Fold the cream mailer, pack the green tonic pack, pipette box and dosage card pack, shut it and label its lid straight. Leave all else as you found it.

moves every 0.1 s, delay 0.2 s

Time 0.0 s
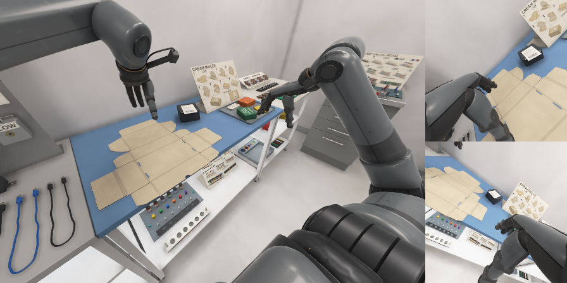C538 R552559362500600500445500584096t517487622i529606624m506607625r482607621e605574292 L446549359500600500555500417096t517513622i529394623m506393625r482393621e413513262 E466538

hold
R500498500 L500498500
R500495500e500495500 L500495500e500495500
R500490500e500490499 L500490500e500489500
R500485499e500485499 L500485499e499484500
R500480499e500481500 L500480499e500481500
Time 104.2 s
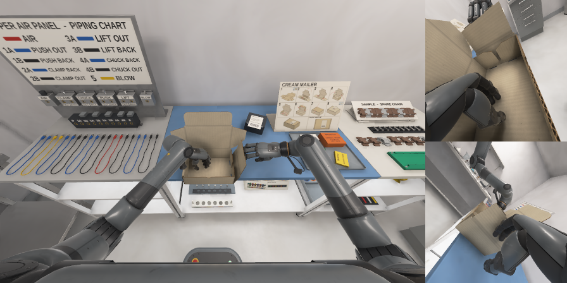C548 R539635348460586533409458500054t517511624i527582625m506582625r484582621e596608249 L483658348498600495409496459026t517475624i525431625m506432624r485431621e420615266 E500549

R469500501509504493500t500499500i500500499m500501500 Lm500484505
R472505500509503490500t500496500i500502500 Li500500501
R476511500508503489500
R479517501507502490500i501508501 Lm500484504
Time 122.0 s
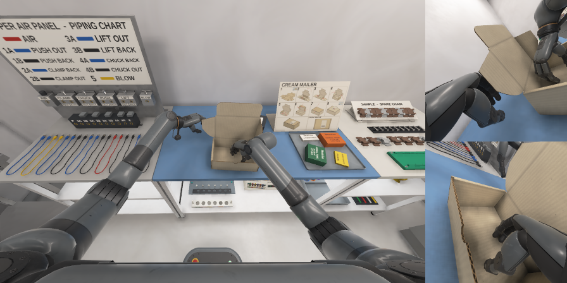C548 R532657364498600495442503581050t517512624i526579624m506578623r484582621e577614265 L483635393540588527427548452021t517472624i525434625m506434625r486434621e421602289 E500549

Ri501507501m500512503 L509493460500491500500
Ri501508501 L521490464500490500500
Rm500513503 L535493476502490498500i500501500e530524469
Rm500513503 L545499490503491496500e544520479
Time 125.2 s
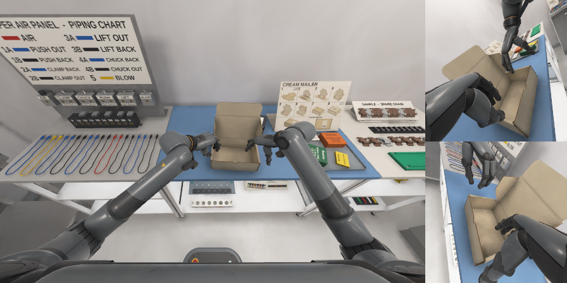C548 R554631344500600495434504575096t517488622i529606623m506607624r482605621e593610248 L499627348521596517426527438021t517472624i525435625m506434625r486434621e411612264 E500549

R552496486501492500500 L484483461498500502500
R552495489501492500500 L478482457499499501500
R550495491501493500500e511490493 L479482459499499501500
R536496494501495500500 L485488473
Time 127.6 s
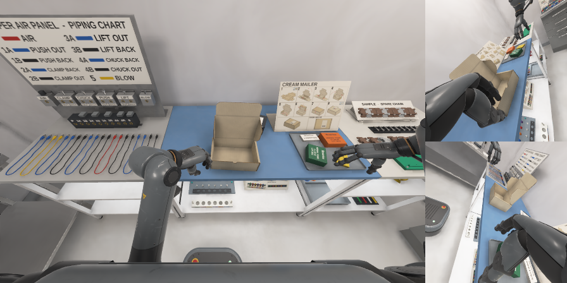C548 R641625327499600500409499542096t517487622i529602625m506607624r482607621e615586249 L487615319516598514426521437021t517472624i525435625m506434625r486434621e447623229 E500549

R500500500
hold
hold
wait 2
L500499499
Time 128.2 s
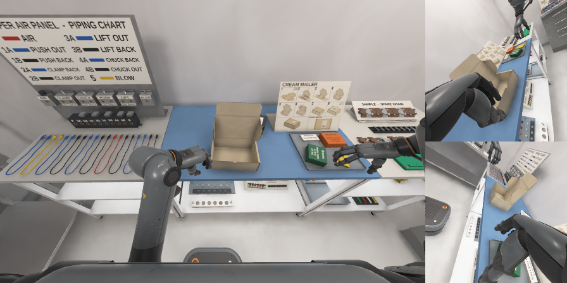C548 R641624327500600500409500542096t517487622i529602625m506607624r482607621e615585249 L487615319516598514425521437021t517472624i525435625m506434625r486434621e447623229 E500549

hold
L500500500
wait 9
R500500500
hold
hold
hold
hold
hold
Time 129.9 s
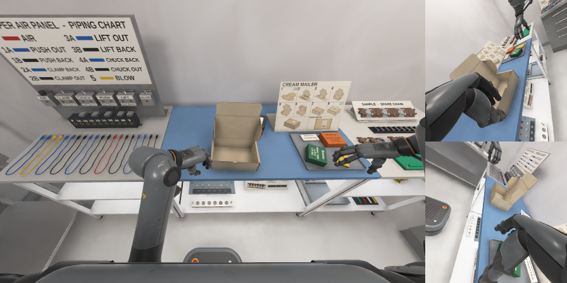C548 R641624327500600500409500542096t517487622i529602625m506607624r482607621e615585249 L488615319516598514425521437021t517472624i525435625m506434625r486434621e447623229 E500549

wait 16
B504500500
B516500501
B531500503
B544500504
B552500505
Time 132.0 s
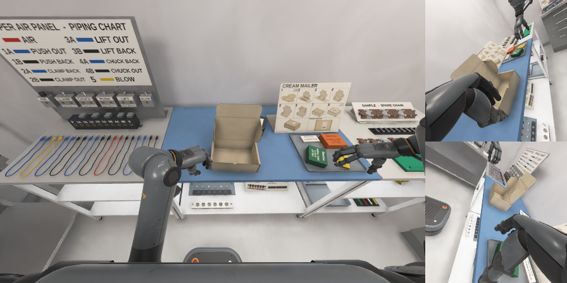C548 R641624328500600500409500542096t517487622i529602625m506607624r482607621e615585250 L488614320516598514426521437021t517472624i525435625m506434625r486434621e447623230 E500549

B553500505
B548500505
B539500504
R500498496501500500500 B524500502
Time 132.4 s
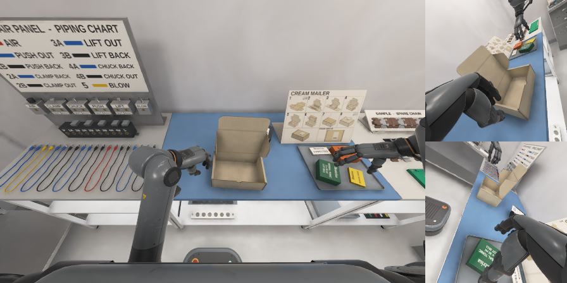C549 R641625327500600499409500542096t517487622i529602625m506607624r482607621e615585248 L487615319516598513425521437021t517472624i525435625m506434625r486434621e447623227 E500549

R500498496
hold
hold
hold
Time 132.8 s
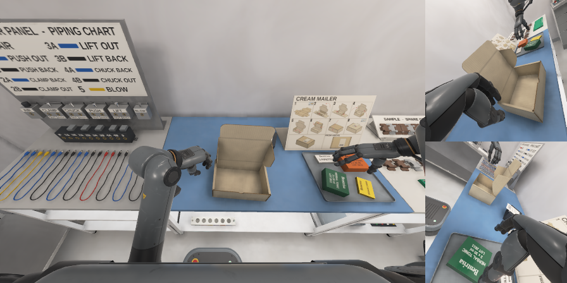C549 R641625327500600499409500542096t517487622i529602625m506607624r482607621e615585248 L488615319516598513425520437021t517472624i525435625m506434625r486434621e447623228 E500549

hold
hold
hold
hold
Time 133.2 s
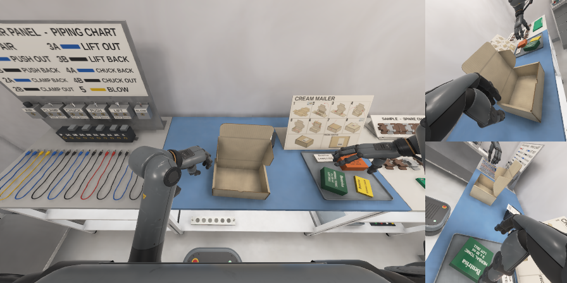C548 R641624327500600500409500542096t517487622i529602625m506607624r482607621e615585249 L488615319516598514426521437021t517472624i525435625m506434625r486434621e447623229 E500549

hold
hold
hold
hold
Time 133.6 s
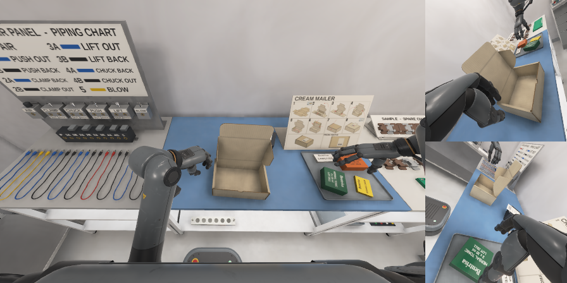C548 R641624328500600500409500542096t517487622i529602625m506607624r482607621e615585250 L488615319516598514425521437021t517472624i525435625m506434625r486434621e447623229 E500549

hold
hold
hold
hold
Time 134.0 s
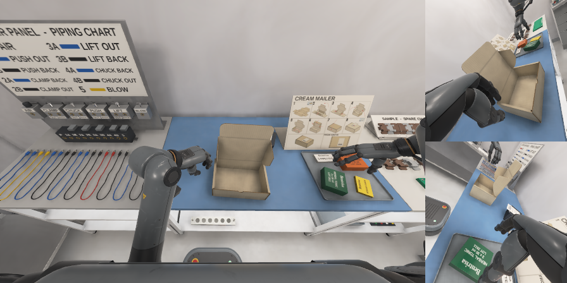C548 R641624328500600500409500542096t517487622i529602625m506607624r482607621e615585249 L488615319516598514425521437021t517472624i525435625m506434625r486434621e447623229 E500549

hold
hold
hold
hold
hold
